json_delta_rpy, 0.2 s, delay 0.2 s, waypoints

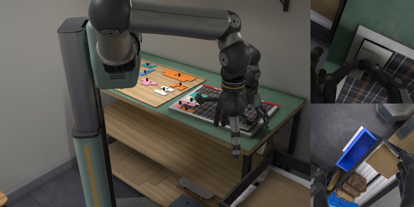R 382 -501 339, 0 0 -100, 0 100 0, 126, tips 0 -75 145, 23 74 147, 0 74 147, -23 74 147. L 609 20 51, 5 -3 -100, -93 37 -6, 7, tips 0 12 144, 23 -77 145, 0 -12 146, -23 -77 145. Base. Camera 179 -1270 873, 0 88 -48, 100 -3 -5

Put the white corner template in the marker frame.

{"right": {"position": {"x": 0.1, "y": 0.3, "z": 0.0}, "rotation": {"roll": -0.1, "pitch": -0.1, "yaw": 0.0}}, "left": {"position": {"x": -0.6, "y": 0.1, "z": -2.9}, "rotation": {"roll": 0.3, "pitch": 0.2, "yaw": 0.0}, "grip": 0.00, "thumb": {"thumb_x": 0.0, "thumb_y": -21.3, "thumb_z": -11.6}, "index": {"index_x": 0.0, "index_y": -0.9, "index_z": -0.1}, "middle": {"middle_x": 0.0, "middle_y": 34.4, "middle_z": -20.4}, "ring": {"ring_x": 0.0, "ring_y": -0.1, "ring_z": -0.1}}, "base": {"forward": 0.2, "left": -0.1, "turn_left": 0.0}}
